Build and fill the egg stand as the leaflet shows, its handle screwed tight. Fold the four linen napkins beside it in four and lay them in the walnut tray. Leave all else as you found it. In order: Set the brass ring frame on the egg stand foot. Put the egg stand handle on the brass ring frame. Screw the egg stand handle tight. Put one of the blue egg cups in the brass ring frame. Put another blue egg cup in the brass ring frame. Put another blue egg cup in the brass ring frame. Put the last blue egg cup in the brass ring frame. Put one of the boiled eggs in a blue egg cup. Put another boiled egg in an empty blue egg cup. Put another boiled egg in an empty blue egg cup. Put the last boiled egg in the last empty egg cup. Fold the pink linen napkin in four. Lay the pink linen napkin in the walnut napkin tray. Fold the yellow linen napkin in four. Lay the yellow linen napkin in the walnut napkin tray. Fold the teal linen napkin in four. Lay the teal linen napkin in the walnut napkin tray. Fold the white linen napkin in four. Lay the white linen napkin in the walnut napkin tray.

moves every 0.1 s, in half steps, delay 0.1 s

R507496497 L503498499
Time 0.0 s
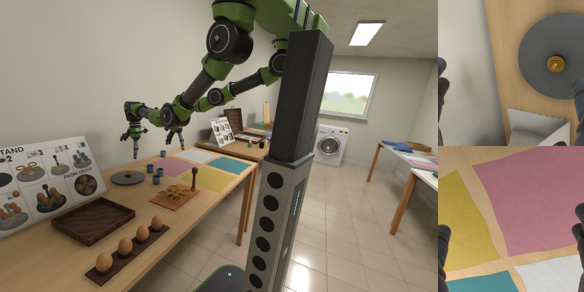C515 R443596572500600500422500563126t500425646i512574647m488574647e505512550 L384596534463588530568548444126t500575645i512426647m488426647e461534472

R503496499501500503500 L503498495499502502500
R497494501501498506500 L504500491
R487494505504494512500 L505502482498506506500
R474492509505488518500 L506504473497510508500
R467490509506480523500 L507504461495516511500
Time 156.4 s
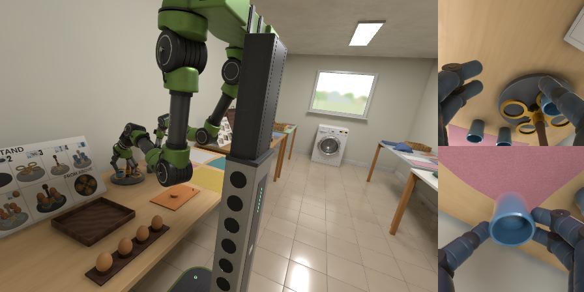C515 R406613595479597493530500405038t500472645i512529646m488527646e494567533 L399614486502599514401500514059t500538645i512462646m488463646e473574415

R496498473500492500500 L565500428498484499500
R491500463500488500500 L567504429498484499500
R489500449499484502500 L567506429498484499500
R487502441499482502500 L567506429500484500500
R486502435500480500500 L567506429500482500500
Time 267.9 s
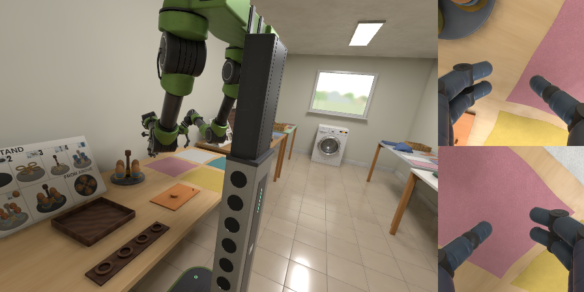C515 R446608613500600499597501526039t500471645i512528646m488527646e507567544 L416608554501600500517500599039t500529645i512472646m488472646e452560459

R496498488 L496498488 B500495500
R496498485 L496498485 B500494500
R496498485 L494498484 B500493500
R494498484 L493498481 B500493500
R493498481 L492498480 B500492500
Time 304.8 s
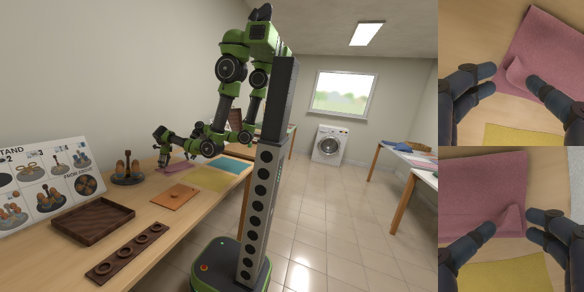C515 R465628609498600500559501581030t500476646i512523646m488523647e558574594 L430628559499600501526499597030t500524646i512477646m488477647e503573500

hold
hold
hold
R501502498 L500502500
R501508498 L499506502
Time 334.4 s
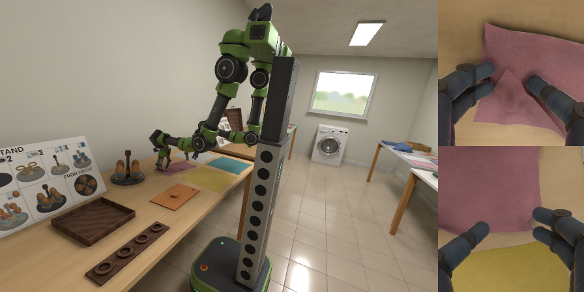C515 R468624599490599507562501578045t500468646i512530647m488531647e569574591 L427637568500600500546500589032t500525645i512476647m488475646e492570507

Lt500495500i500505500m500504500
Lt500495500i500505500m500504500
Lt500495500i500505500m500504500
Lt500495500i500505500m500504500
Lt500495500i500505500m500504500
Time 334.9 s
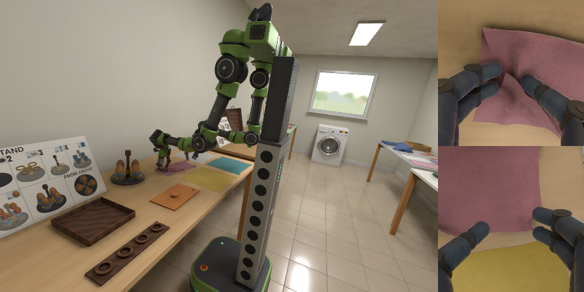C515 R468624599490599507562501578045t500468646i512530647m488531647e569574591 L428637568500600500546500589019t500518645i512482647m488480646e493570507

Lt500495500i500505500m500504500
Lt500495500i500505500m500504500
Lt500495500i500505500m500504500
Lt500495500i500505500m500504500
Lt500495500i500505500m500504500
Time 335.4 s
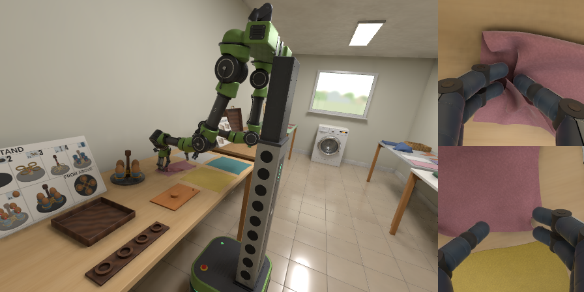C515 R468624599490599507562501578045t500468646i512530647m488531647e569574591 L428637568500600500546500589006t500511645i512489647m488486646e493570507

Lt500495500i500506500m500504500
Lt500495500i500506500m500504500
Lt500495500i500506500m500504500
Lt500495499i500506499m500505500
Lt500496499i500505499m500505500
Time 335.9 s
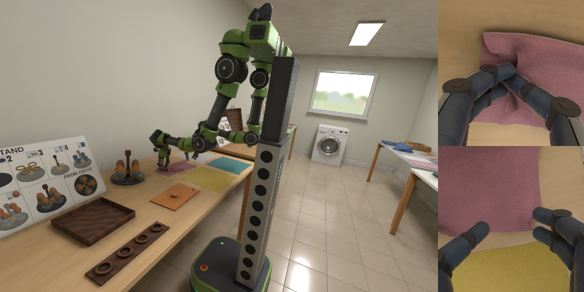C515 R468624599490599507562501578045t500468646i512530647m488531647e569574591 L428637568500600500546500589000t500505646i512495648m488491647e493570507

Lm500505500
Lm500506500
Lt500496499m500507499
Lt500493497i500507497m500506497
Lt500483491i500514493m500513493
Lt500475485i500520489m500519489
Lt500474484i500521489m500521489
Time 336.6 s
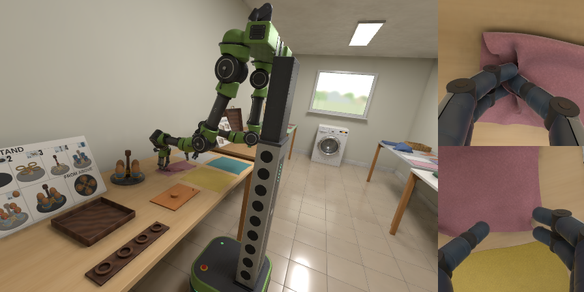C515 R468624599490599507562501578045t500468646i512530647m488531647e569574591 L428637568500600500546500589000t500504646i512499647m488494647e493570507

hold
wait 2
L504496498502500501500
L504494498
L506488494504500505500
L507482493507500507500
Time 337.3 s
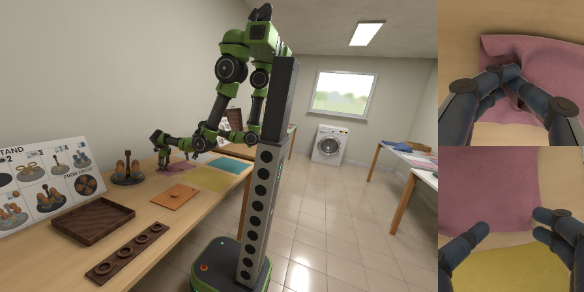C515 R468624599490599507562501578045t500468646i512530647m488531647e569574591 L428637568500600500546500589000t500503645i512501647m488495647e493570507

L509478490509498511500
L511476491511498512500i500518489
L513478487513500516500
L513480487515502520500
L514482486517504521500
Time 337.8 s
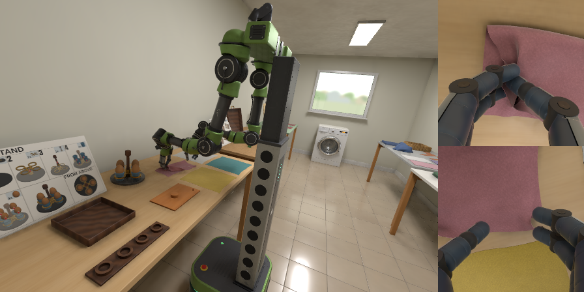C515 R468624599490599507562501578045t500468646i512530647m488531647e569574591 L429632566491599508545497589000t500503645i512501646m488495647e500572503

L516484484517504521500
L516488484515504520500
L514490486514504519500
L512492489510502514500
L508494491508502510500
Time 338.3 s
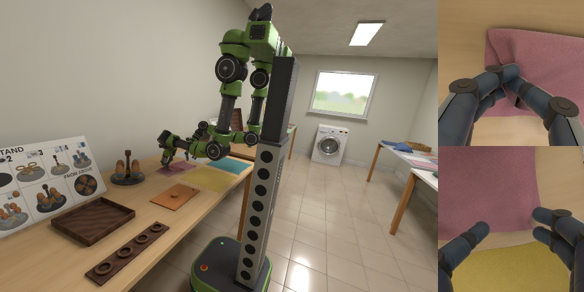C515 R468624599490599507562501578045t500468646i512530647m488531647e569574591 L432630563477595520549493587000t500502645i512501646m488495647e511574496

hold
hold
hold
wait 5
L500496500498500499500
L496494502498500496500
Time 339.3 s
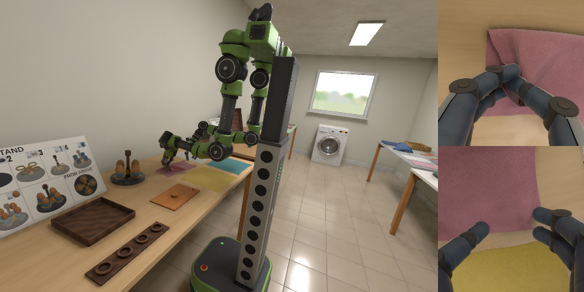C515 R468624599490599507562501578045t500468646i512530647m488531647e569574591 L432629562474594523549493587000t500502645i512501646m488495647e514574494

L491490506494500494500
L484486509492500490500
L479482513491500489500
L474480514487500487500
L471482514486500486500
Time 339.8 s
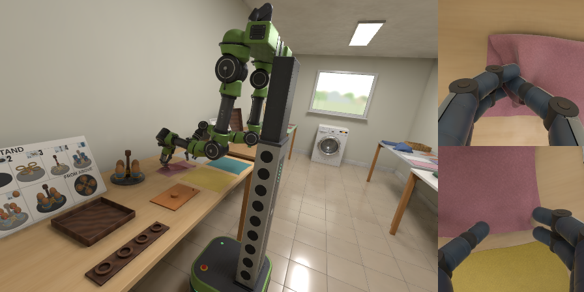C515 R468624599490599507562501578045t500468646i512530647m488531647e569574591 L429627564480596518549494587000t500502645i512501646m488495647e509574497

L470482516486500486500
L470486516488500485500
L467488516489500488500
L467490516491500489500
L467492516491500489500
